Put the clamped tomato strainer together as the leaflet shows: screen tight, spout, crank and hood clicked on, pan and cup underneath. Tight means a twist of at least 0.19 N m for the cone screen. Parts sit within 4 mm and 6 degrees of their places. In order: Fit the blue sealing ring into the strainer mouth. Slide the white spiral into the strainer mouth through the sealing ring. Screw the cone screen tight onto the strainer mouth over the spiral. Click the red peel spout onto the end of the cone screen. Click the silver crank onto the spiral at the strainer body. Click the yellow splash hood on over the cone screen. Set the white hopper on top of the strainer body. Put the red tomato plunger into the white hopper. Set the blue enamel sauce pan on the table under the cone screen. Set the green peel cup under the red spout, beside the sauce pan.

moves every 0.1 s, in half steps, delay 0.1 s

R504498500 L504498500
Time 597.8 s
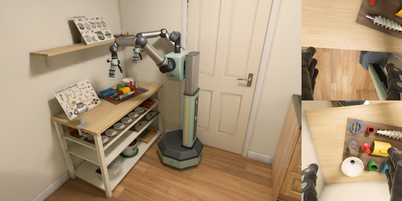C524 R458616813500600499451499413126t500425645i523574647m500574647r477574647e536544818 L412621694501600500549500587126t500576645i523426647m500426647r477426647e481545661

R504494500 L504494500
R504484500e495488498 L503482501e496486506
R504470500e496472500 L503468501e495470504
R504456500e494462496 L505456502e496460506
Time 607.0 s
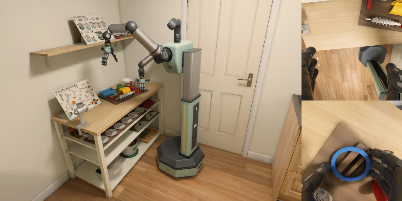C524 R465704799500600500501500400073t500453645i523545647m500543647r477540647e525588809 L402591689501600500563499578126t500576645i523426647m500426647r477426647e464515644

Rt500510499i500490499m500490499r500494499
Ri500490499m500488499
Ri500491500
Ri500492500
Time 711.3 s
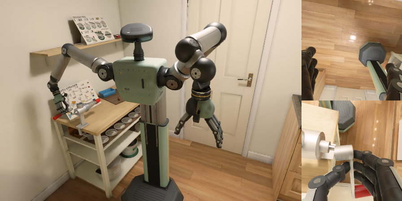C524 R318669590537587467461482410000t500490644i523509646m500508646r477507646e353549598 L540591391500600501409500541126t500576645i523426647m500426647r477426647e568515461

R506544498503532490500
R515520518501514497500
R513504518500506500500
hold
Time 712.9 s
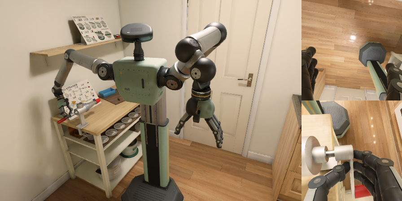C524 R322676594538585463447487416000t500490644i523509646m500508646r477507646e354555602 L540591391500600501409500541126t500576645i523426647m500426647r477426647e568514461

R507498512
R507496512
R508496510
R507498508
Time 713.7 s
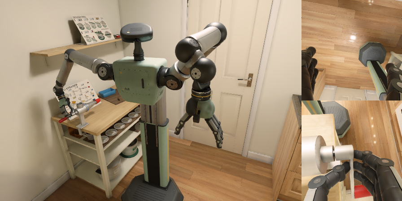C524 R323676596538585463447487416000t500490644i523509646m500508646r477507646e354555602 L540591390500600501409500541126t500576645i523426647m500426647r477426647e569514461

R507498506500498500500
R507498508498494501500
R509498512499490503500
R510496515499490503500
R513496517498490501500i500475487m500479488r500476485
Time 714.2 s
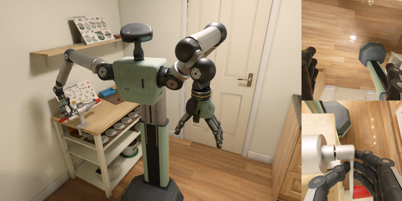C524 R323676596538585464452485414000t500490644i523511647m500508646r477506646e353555601 L540591390500600501409500541126t500576645i523426647m500426647r477426647e569514461

R513498518498490501500
R515498522498490501500t500530482i500473486m500478488
R516498524498490501500
R516498524500492500500t500533475i500475488m500479489r500480489
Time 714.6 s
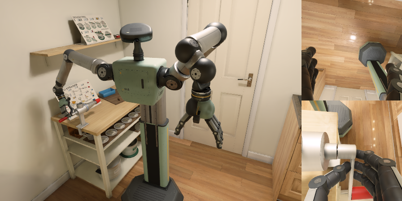C524 R323676597540585464458482411000t500491644i523514647m500509646r477506646e353555601 L540591390500600501409500541126t500576645i523426647m500426647r477426647e569514461

hold
hold
hold
hold
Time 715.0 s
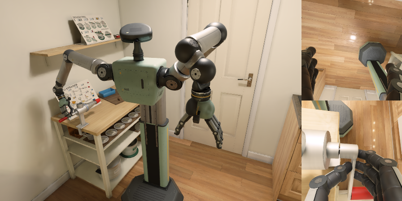C524 R323676597540584464460481411000t500493643i523516648m500511647r477507646e353556601 L540591390500600501409500541126t500576645i523426647m500426647r477426647e569514461

hold
R513496518
R512496515504502499500
R511496513506506498500
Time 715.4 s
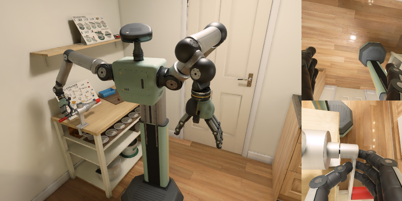C524 R323676597540585464458482411000t500494642i523516648m500511647r477507646e353555601 L540591390500600501409500541126t500576645i523426647m500426647r477426647e569514461

R508498510506506498500
R507498506503506497500
R505498502503506497500
R502498499504506499500
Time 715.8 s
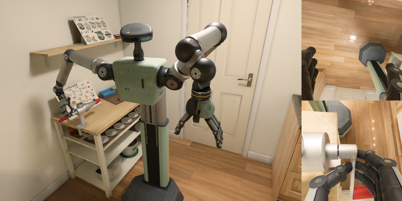C524 R323676597539585464453484413000t500493642i523514647m500511646r477508646e353555602 L540591391500600501409500541126t500576645i523426647m500426647r477426647e569514461

R501496497504508499500t500531477i500476489r500477488
R500498494504508499500
R497498493504506499500i500479490m500479490
R497498493502504499500
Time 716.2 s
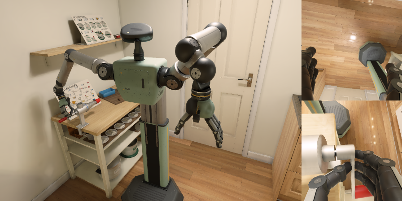C524 R323676596538585463448487415000t500492643i523511647m500510646r477509647e353555602 L540591391500600501409500541126t500576645i523426647m500426647r477426647e568514461

hold
Ri500482492r500476487
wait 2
R502498499
hold
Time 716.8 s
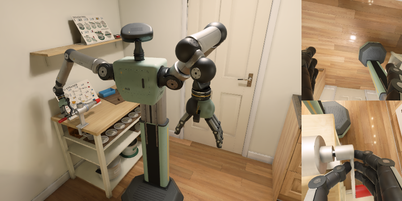C524 R323676596538585463448487416000t500491643i523510646m500509646r477508647e353555602 L541591391500600501409500541126t500576645i523426647m500426647r477426647e568514461

hold
hold
R503498501
hold
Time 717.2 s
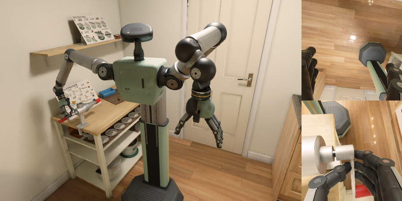C524 R323676596538585463448487416000t500492643i523511646m500509646r477509647e353555602 L541591391500600501409500541126t500576645i523426647m500426647r477426647e568514461

Rt500534476i500483493m500480491r500475487
hold
hold
R503498501
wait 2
R503498501500500500500t500528481i500486494m500484492r500479489
Rt500512494i500494498m500494497r500492496
Rt500499500i500501500m500500501r500501500
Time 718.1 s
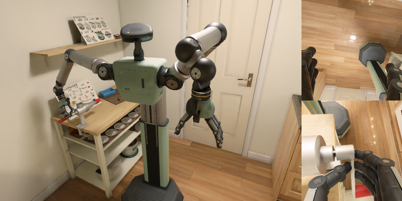C524 R323676596538585463448486416001t500491643i523511647m500510647r477509647e353555602 L541591391500600501409500541126t500576645i523426647m500426647r477426647e568514461

Rm500501500
hold
Rt500500499i500501499m500501499r500500499
Rt500498500i500502500m500502500r500502500
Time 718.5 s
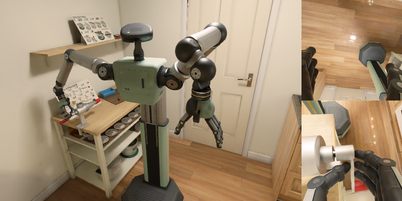C524 R323676596538585463448486416005t500489643i523513647m500512647r477510647e353555602 L541591391500600501409500541126t500576645i523426647m500426647r477426647e568514461

Rt500493500i500506500m500507500r500508500
Rt500493501r500508500
Rt500494501m500504500
Rt500496501i500501500
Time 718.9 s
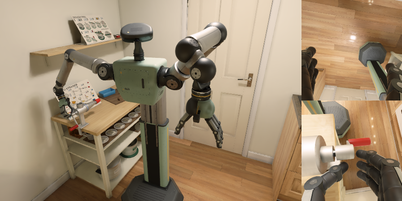C524 R323676596538585463448486416017t500483644i523518647m500518647r477518647e353555602 L541591391500600501409500541126t500576645i523426647m500426647r477426647e569514461

Rr500501500
R503496501
R498482505500502500500
R490462508
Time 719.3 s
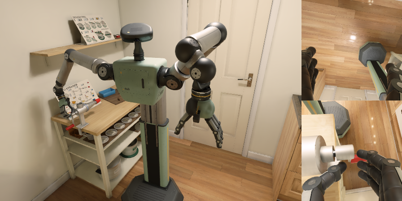C524 R322675596538585463447487416019t500481644i523518647m500518647r477518647e354554602 L540591391500600501409500541126t500576645i523426647m500426647r477426647e568514461

R490432512
R493408516502502499500
R492408514507512502500
R490426508513524506500
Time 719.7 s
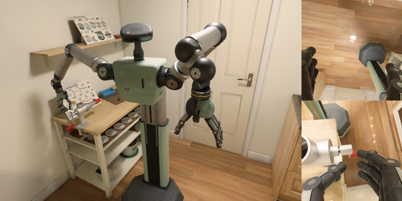C524 R320658599535586464444488418019t500481644i523518647m500518647r477518647e359542602 L540591391500600501409500541126t500576645i523426647m500426647r477426647e568514461

R487468505520536507500
R484514504526546507500
R482540505529552508500
R482544505529552508500e500500500
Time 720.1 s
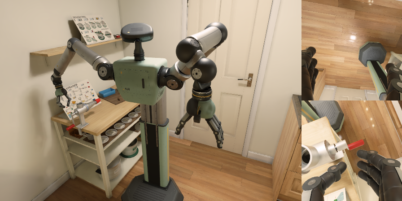C524 R316658600520594471421498439019t500481644i523518647m500518647r477518647e363537603 L541591390500600501409500541126t500576645i523426647m500426647r477426647e568514461

R484542502530550510500
R484542502530550510500
R484542502528550511500
R485542501527548509500
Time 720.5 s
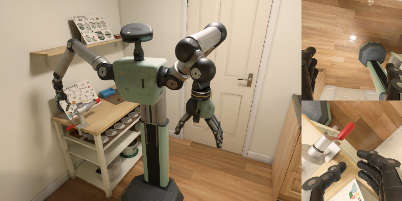C524 R311668601505599488403502474019t500481644i523518647m500518647r477518647e361539603 L541591390500600501409500541126t500576645i523426647m500426647r477426647e568514461

R487532501523538508500
R492522501517528506500
R497510503510514503500
R503502501503504501500
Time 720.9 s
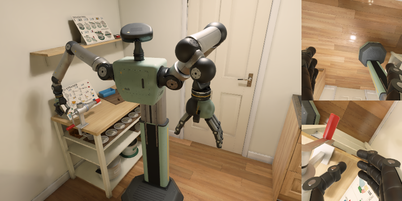C524 R308674601500600500400500496019t500481644i523518647m500518647r477518647e359542602 L540591390500600501409500541126t500576645i523426647m500426647r477426647e568514461

hold
hold
hold
B498498495
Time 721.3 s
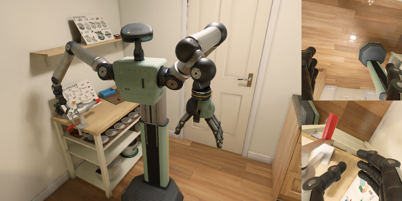C524 R309674601500600500400500497019t500481644i523518647m500518647r477518647e359542602 L541591391500600501409500541126t500576645i523426647m500426647r477426647e569514461

B494495485
B489491474
B484487464
B479483453
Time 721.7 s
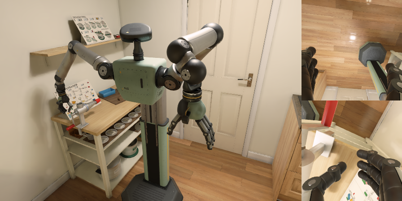C524 R312673619500600501400500504019t500481644i523518647m500518647r477518647e362542617 L528592392500600501412499548126t500576645i523426647m500426647r477426647e561514461

R498502507 B475480444
B471478437
B469476431
B467475426
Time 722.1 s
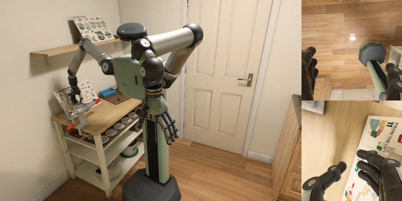C524 R324674667500600500403500523019t500481644i523518647m500518647r477518647e373542655 L493591403500600501423500564126t500576645i523426647m500426647r477426647e539514464

B466475425
B465474423
B466475424
B467476426
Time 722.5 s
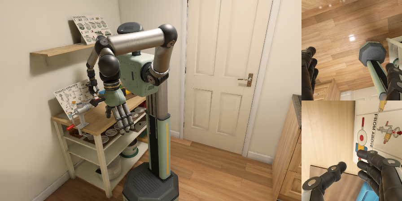C524 R353674721500600500411500545019t500481644i523518647m500518647r477518647e398542697 L455591425500600501440500580126t500576645i523426647m500426647r477426647e514514473

B469476430
B472478436
B475480442
B479483452
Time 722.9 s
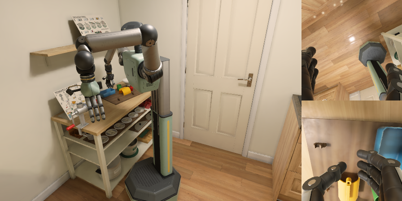C524 R387674760500600500421500562019t500481644i523518647m500518647r477518647e426542728 L428591450500600500457500590126t500576645i523426647m500426647r477426647e494514485

B483487462
B487490471
B493494483
B498498493
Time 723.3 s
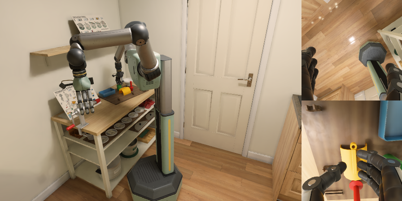C524 R405674776500600500427500569019t500481644i523518647m500518647r477518647e440542740 L418591463500600500466500594126t500576645i523426647m500426647r477426647e486515492

hold
hold
hold
hold
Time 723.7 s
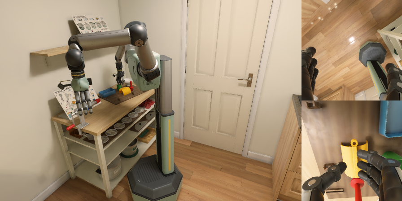C524 R404674775500600500428500569019t500481644i523518647m500518647r477518647e440542740 L416592462501600501466500594126t500576645i523426647m500426647r477426647e486514492

hold
hold
hold
hold
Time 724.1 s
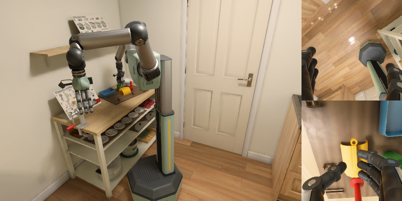C524 R405674776500600500428500569019t500481644i523518647m500518647r477518647e440542740 L417591463500600500466500594126t500576645i523426647m500426647r477426647e486514492

R496512500t500497501i500502500m500502500r500502500
R489530504500498500500t500494501i500505500m500506500r500505500
R491550504t500493501i500507500m500507500r500506500
R495562504t500494500i500505500
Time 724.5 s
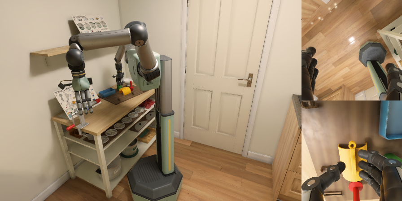C524 R403680776500600500427500568028t500477645i523522647m500522647r477522647e438548742 L417591462500600501466500594126t500576645i523426647m500426647r477426647e486514492

R498554501
R501534497
R503514497
R504502499
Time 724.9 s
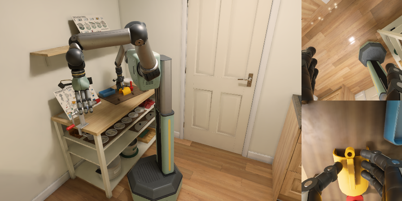C524 R402689776500600500427500568034t500473645i523525647m500525647r477525647e435555744 L417591463500600500466500594126t500576645i523426647m500426647r477426647e486514492

hold
hold
Rt500502500i500498500m500497500r500497500
Rt500505500i500494500m500494500r500494500
Rt500505500
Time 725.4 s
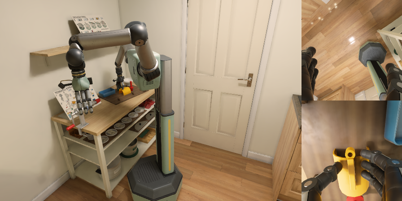C524 R402689776500600500427500568032t500474645i523524647m500524647r477523647e435555744 L417591463500600500466500594126t500576645i523426647m500426647r477426647e486514492

Rt500505500i500494500m500494500r500494500
Rt500505500i500494500m500494500r500494500
Rt500505500i500494500m500494500r500494500
Rt500505500i500494500m500494500r500494500
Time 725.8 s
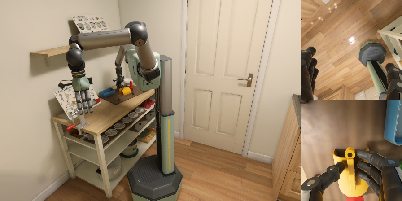C524 R402689776500600500427500568019t500480645i523517647m500516647r477516647e435555744 L417591463500600500466500594126t500576645i523426647m500426647r477426647e486514492

Rt500505500i500494500m500494500r500494500
Rt500505500i500494500m500494500r500494500
Rt500500499i500499499m500493499r500494499
Rt500500499m500493499r500498499
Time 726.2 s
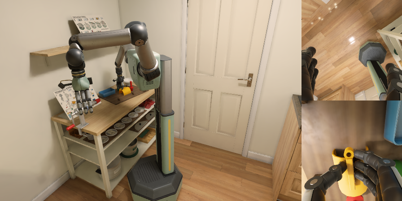C524 R402689776500600500427500568011t500483646i523512648m500511648r477510647e435555744 L417591463500600500466500594126t500576645i523426647m500426647r477426647e486514492

Rt500510497i500493498m500496498r500495498
Rt500526488i500486495m500490495r500488495
Rt500538478i500479491m500483491r500481491
Rt500539474i500477489m500480490r500478489
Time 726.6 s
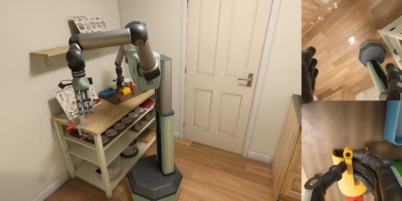C524 R402689776500600500427500568006t500484645i523510647m500508647r477509647e435555744 L417591463500600501466500594126t500576645i523426647m500426647r477426647e486514492

hold
hold
R502480499i500477488
R501458497t500537475
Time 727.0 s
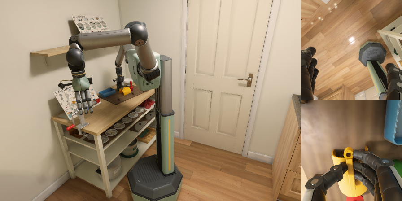C524 R402689776500600500427500568005t500485645i523510647m500508646r477509647e436553743 L417591463500600501466500594126t500576645i523426647m500426647r477426647e486514492

R502428493500502500500
R500406483500504500500
R501392470500508500500
R500390455500512500500e531418464
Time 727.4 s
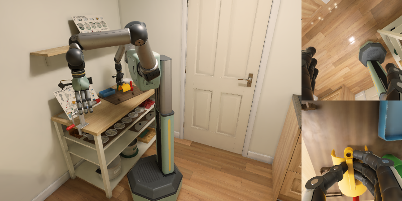C524 R402672774500600501429499570005t500485644i523510647m500508646r477509647e442539739 L417591463500600500466500594126t500576645i523426647m500426647r477426647e486514492

R498388449499514498500e531418458
R498390449499514498500e535426457
R497400452498514501500e545444466
R498412456498512501500e557468480
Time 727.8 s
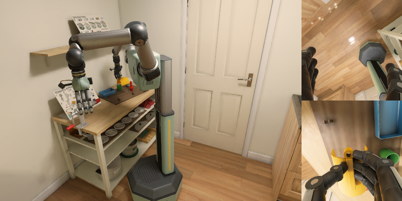C524 R401648763500600501436499577005t500485644i523510647m500508646r477509647e451522730 L417591462500600500466500594126t500576645i523426647m500426647r477426647e486514492

R500436468499508498500e550492496
R501458480499506498500e533504502
R501480491t500537476i500476487m500481490r500478488e514504503
hold
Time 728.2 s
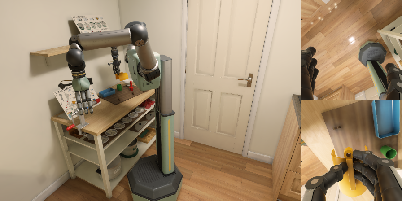C524 R401635757500600501441499581005t500485644i523510647m500508646r477509647e460522730 L417591462500600501466500594126t500576645i523426647m500426647r477426647e486514492

hold
hold
hold
B501506507
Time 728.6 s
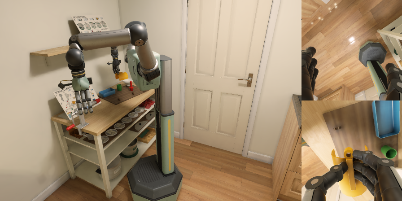C524 R401635757501600501441500581005t500485644i523510647m500508646r477509647e460522730 L417591463500600501466500594126t500576645i523426647m500426647r477426647e486514492

B503516520
B505528535
B506538547
B507546558
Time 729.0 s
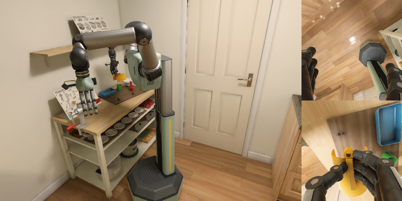C524 R391636742501600500435501576005t500485644i523510647m500508646r477509647e451521715 L430590450501600500459500591126t500576645i523426647m500426647r477426647e500515480

B507552565
B507556570
B507556571
B507555570
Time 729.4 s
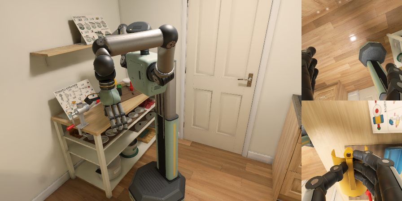C524 R374635694501600501421500561005t500485644i523510647m500508646r477509647e437522680 L470592415500600501441499581126t500576645i523426647m500426647r477426647e534514461

B507552566
B507546558
Ri500475486 B506540550
B505529537
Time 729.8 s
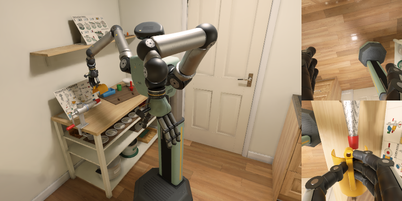C524 R366635648500600501410500545005t500485644i523510647m500508646r477509647e430522648 L515591393500600501427499568126t500576645i523426647m500426647r477426647e566514451

B503518524
B501507510
hold
hold
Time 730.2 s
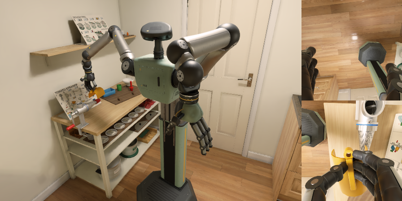C524 R366635633500600501408500539005t500485644i523510646m500508646r477509647e429522640 L530591388500600501423499563126t500576645i523426647m500426647r477426647e574514449

hold
R504494494
hold
hold
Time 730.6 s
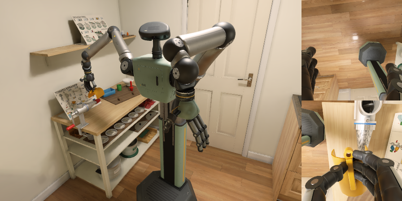C524 R365635634500600501408500539005t500485644i523510646m500508646r477509647e429522641 L528591389500600501423500564126t500576645i523426647m500426647r477426647e574514449

hold
hold
Rt500536476m500482491r500477488
R498498501
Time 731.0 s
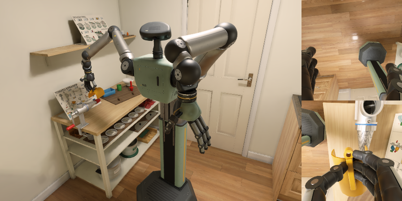C524 R365635634500600501408500539005t500485644i523510646m500508646r477509647e429522640 L529591389500600501423500564126t500576645i523426647m500426647r477426647e574514449

R484494493500504500500e487514505
R465490486500508500500e475530512
R440488478500512500500e455544511
R426486475502514499500e441542497
